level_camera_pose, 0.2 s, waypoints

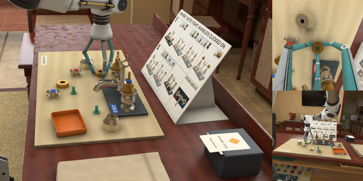R -107 603 1325, 0 100 0, 98 0 -20, 43, tips 0 -28 199, 24 14 199, -24 14 200. Base. Camera 626, 3 45 89, 100 -6 0
R473651581500600500598500480043t500500500i500500500m500500500 B500500500

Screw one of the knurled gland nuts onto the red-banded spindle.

R473650581500600500598500480025t500514496i483490494m518489494 B501500500
